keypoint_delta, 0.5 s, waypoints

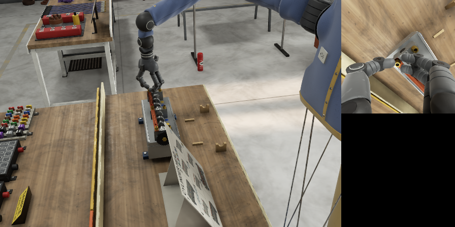R -154 905 1714, 0 100 1, 81 1 -59, 12, tips 0 -18 159, 15 16 160, -15 16 160. Base. Camera 1081, -3 52 85, 100 5 0

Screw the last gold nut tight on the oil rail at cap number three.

R492500503495500469504500528t500500500i500500500m500501500 B500500500
